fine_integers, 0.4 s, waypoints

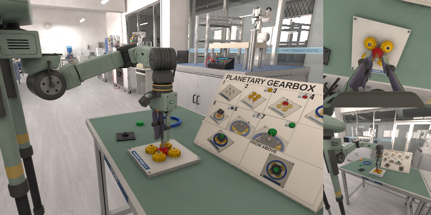R 542 -307 81, 0 0 -100, 19 -98 0, 24. Base. Camera 233 -858 354, 47 84 -27, 87 -49 0
54155,-30676,8112,31242,3001,-12,2418,0,0,0

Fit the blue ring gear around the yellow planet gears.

57763,-22429,10066,30007,9219,-40,3619,-1,5,2
